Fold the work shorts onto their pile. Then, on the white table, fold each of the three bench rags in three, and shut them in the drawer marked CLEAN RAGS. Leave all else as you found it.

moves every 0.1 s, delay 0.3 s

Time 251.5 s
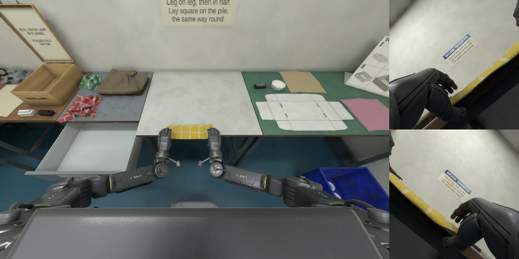C556 R519649342495553585497415553039t512513604i518565605m503566605r489566602l477568592e584612263 L466649342505553585497585447040t513487604i518435605m504435606r490434602l477432592e405607262 E500556

Ri500495500m500495500r500495500l500496500 L500498498i500504500m500506499r500505500l500505500
R500498498t500504500i500495500m500495500r500495500l500495500 Lt500496500i500504500m500505500r500505500l500505500
R500498498t500504500i500495500m500495500r500495500 L500498498i500504500m500504500r500505500l500505500
R500498498501500500500t500504500i500495500m500495500r500495500l500495500 L500498498500499500500t500496500i500504500m500504500r500505500l500505500
R500498498t500504500i500495500m500495500r500495500l500495500 Lt500496500i500504500m500504500r500505500l500505500
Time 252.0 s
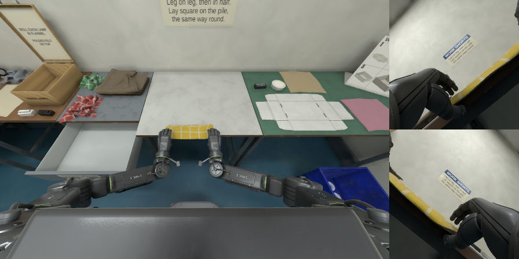C556 R519648342495553585497415553029t513518604i518559605m503560605r489560602l477563592e584612263 L466648342505553585497585447029t513482604i517440605m504442605r490440602l477439592e405607262 E500556

R500498498t500504500i500495500m500495500r500495500l500495500 L500498498t500496500i500504500m500504500r500505500l500505500
R500498497t500504500i500495500m500495500r500495500l500494500 L501498498t500496500i500504500m500504500r500505500l500505500
R500498497t500504500i500495500m500495500r500495500l500494500 L500497498t500496500i500504500m500504500r500505500l500505500
R500498497t500505500i500495500m500495500r500495500l500494500 Lt500496500i500504500m500504500r500505500l500505500
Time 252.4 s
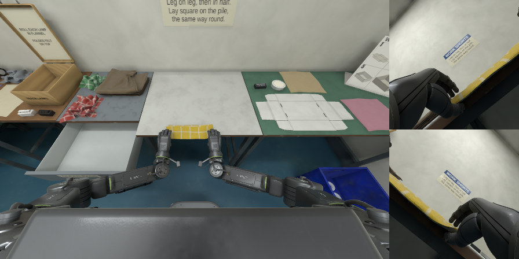C556 R519648341495553585497415552018t513523605i518553605m503553605r489554602l477556592e584612263 L466648341504553585498585447019t513478604i517445605m504447605r490447602l477445592e405607262 E500556

R500498498t500505500i500494500m500495500r500495500l500494500 L500498498t500496500i500504500m500504500r500505500l500505500
R500498498t500505500i500494500m500495500r500495500l500494500 L501498498t500496500i500505500m500505500r500505500l500505500
R501498498t500505500i500494500m500495500r500495500l500494500 L501498497t500496500i500505500m500505500r500505500l500505500
R501498498t500505500i500494499m500494500r500495500l501494500 Lt499496500i500505500m500505500r500505500l500505500
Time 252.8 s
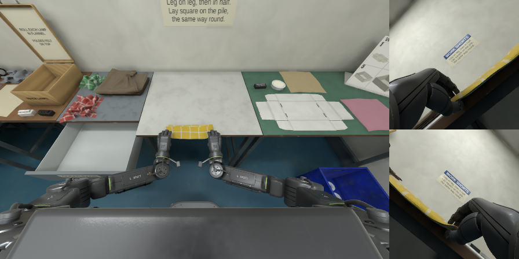C556 R519647341495553585497415552006t513528605i518547606m503547605r489548602l476549592e584612263 L466647341504553585498585447010t513473604i517450605m504451605r490453602l477451592e405607262 E500556

R500498498t500506500i500494498m500494499r500495500l501494500e500502495 L500498498t499495500i500505500m500505500r500505500l500505500
R500498498t500507499m500493499r500495500 L500498498t500495500i500505500m500505500r500505500l500505500
Rt500510497i499494498m500496498 Lt500493500i500506499m500506499
Rt501517494i498490496m501494496 Li500507498
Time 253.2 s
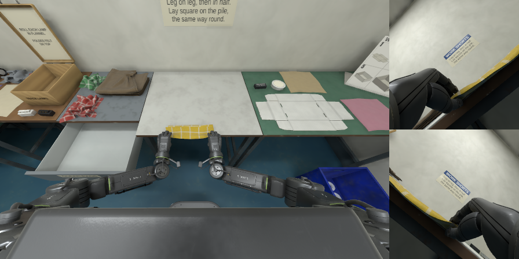C556 R519647340495553585497415552001t513529606i518543606m503544607r489542602l477542592e585612262 L466647340504553585498585447003t513470605i518454606m503456606r490459602l477457592e404607261 E500556

Rt502521492i498488495m501493496 Lt501489497
Lt501482493i499509496m501508496
Rm501492496 Lt502477491i498512495m501510495
hold
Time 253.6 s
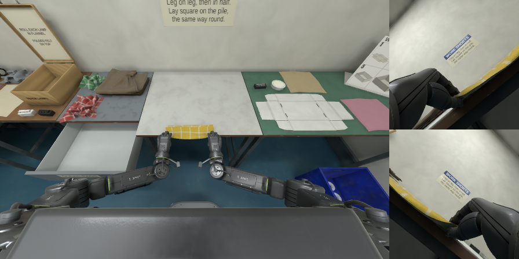C556 R519647340495552585497415552000t513530606i519542606m503544607r489539602l477539592e584612261 L466647340504553585498585447001t513470606i518457606m503456607r490462602l477460592e404607261 E500556

Lt502478492
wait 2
R500496500498501500500 L500496500498500500500
R500491501495501500500 L499491501496500500500
R500483502491501500500 L499483502492500500500
R501476503488500499500 L499476502488501500500
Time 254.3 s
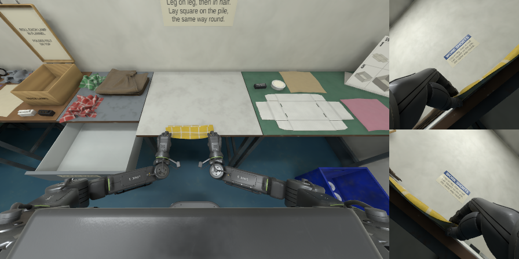C556 R519646340495553585497415553000t513530606i519542606m504544607r489539602l477539592e585612261 L466646340504553585498585447000t512470606i516457606m503457607r490462602l477460592e404607261 E500556

R500471503485500499500 L500471503485501500500
R500469504483500499500 L500470504483501501500
R500469504482500499500 L501469505483501501500
R500469504482499499500e510486516 L501469504483500501500
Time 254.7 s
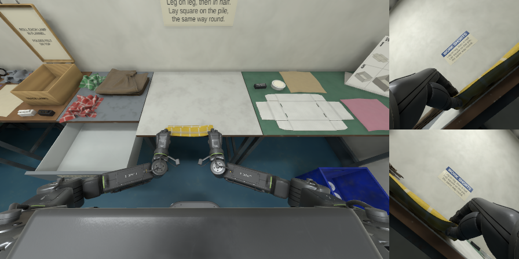C556 R520641341497563578497422563000t513530606i519542606m504543607r489538602l477539592e588610262 L466641341504563578497578437000t512470606i516457606m503457607r490462602l477461592e400603262 E500556

R500469503483499499500e509485518 L500468503483500501500
R500468502485499499500e506485519 L501468501484500501500
R500471500487500500500 L500471500487501501500
R500476499490500500500 L501476499490501500500
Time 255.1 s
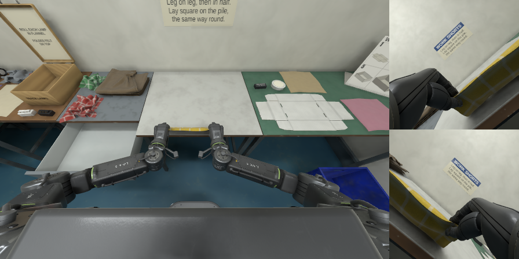C556 R520632342497577564497436577000t513530606i519542606m504543607r489538602l477539592e591606266 L466632342503576565497565424000t512470606i516457606m503457607r490462602l477461592e396598265 E500556

R500484499493500500500 L500484499493501500500
L500491499496500500500
hold
hold
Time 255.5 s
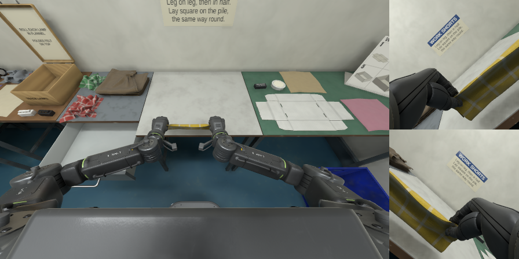C556 R520624342497584554496446584000t513530606i519542606m504543607r489538602l477539592e592603270 L466624342503584554496554416000t512470606i516457606m503457607r490462602l477461592e393593268 E500556

hold
hold
hold
hold
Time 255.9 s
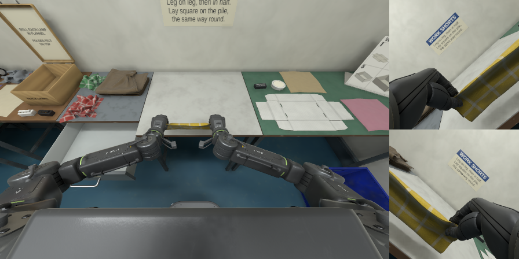C556 R520623342497585553496447585000t513530606i519542606m504543607r489538602l477539592e592602270 L466623342503585553496553415000t512470606i516457606m503457607r490462602l477461592e393593269 E500556

hold
B500502500
B500506500
B501513500
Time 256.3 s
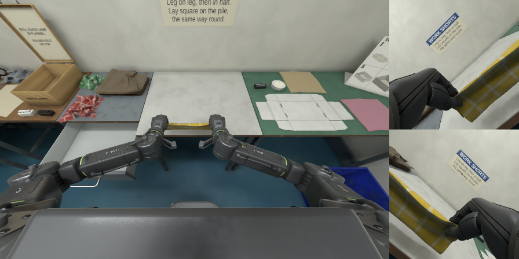C556 R520623342497585553496447585000t513530606i519542606m504543607r489538602l477539592e592602270 L466623342503585553496553415000t512470606i516457606m503457607r490462602l477461592e393593269 E500556

B502521500
B502529501
B502536501
B503542501
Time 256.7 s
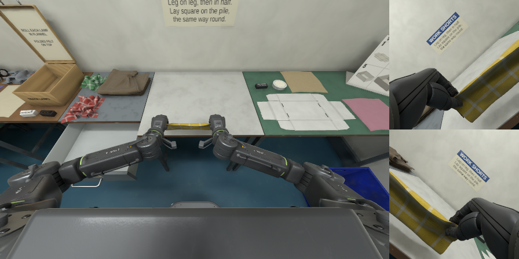C556 R519623342497585553496447585000t513530606i519542606m504543607r489538602l477539592e591602271 L465623342503585553496553415000t512470606i516457606m503457607r490462602l477461592e392593269 E500556

B503547501
B503552501
B504557501
B505561501
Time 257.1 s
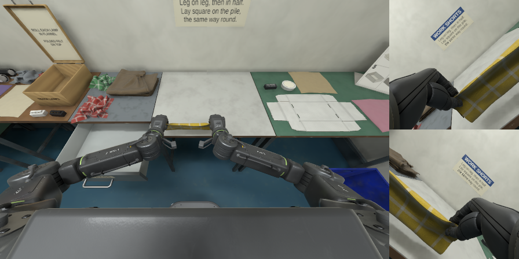C556 R519623342497585553496447585000t513530606i519542606m504543607r489538602l477539592e592602270 L465623342503585553496553415000t512470606i516457606m503457607r490462602l477461592e393593269 E500556

B505565501
B504567501
B504569502
B505570502
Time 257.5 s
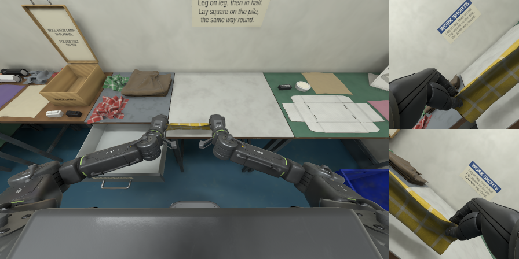C556 R519623342497585553496447585000t513530606i519542606m504543607r489538602l477539592e592602270 L466623342503585553496553415000t512470606i516457606m503457607r490462602l477461592e393593269 E500556

B505571501
B505571501
B504570501
B504568501
